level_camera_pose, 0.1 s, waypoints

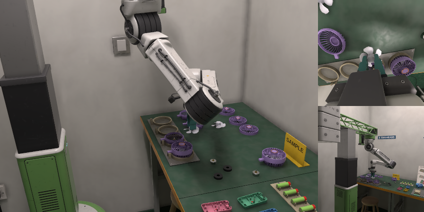R 121 594 1211, 0 100 0, 23 0 -97, 21. Base. Camera 672, -2 38 93, 100 4 0
R530648553500600500523500403021 B500500500

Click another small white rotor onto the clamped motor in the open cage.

R512650549500600500523500403010
